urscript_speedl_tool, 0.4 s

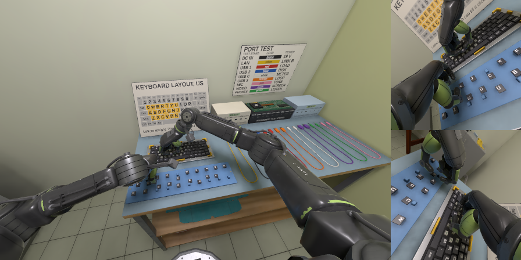R -116 490 406, 1 100 0, -98 1 -18, 4, tips 18 33 107, 18 59 108, 7 45 63, -10 42 56, -22 41 51. L -162 482 291, 1 100 -1, 19 -1 -98, 11, tips 17 -28 106, 18 -65 108, 6 -43 74, -10 -40 66, -22 -39 60. Base. Camera 514, 0 64 77, 100 0 0

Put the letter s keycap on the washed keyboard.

speedl(in_tool([-0.054, 0.090, 0.010, -0.01, 0.00, -0.03]), a=5) # right
rq_move(255) # right
set_thumb([0.000, 0.000, 0.000]) # right
set_index([0.000, 0.000, 0.000]) # right
set_middle([0.000, 0.000, 0.000]) # right
set_ring([0.000, 0.000, 0.000]) # right
set_little([0.000, 0.000, 0.000]) # right
speedl(in_tool([-0.001, 0.000, 0.000, 0.00, 0.00, 0.00]), a=5) # left
rq_move(225) # left
set_thumb([0.000, 0.000, 0.000]) # left
set_index([0.000, 0.000, 0.000]) # left
set_middle([0.000, 0.000, 0.000]) # left
set_ring([0.000, 0.000, 0.000]) # left
set_little([0.000, 0.000, 0.000]) # left
set_base([0.000, 0.000, 0.000])
